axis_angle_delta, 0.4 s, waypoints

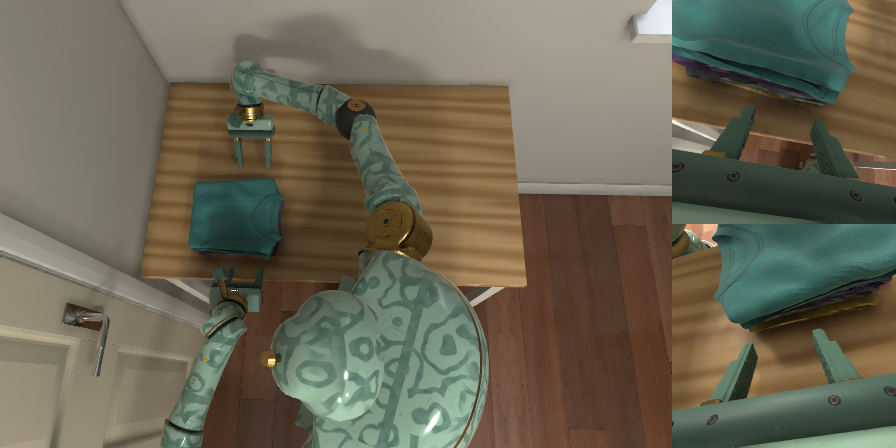R 493 -401 878, -20 68 -71, 96 28 -1, 62. L 410 -121 877, 19 -68 -71, -96 -27 0, 61. Base. Camera 97 43 2015, 12 -29 -95, -95 -31 -3

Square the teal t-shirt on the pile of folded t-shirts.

right position: -0.1 0.6 -0.1; rotation: 0.70 0.59 -0.39 0.1
left position: 0.2 -0.5 0.1
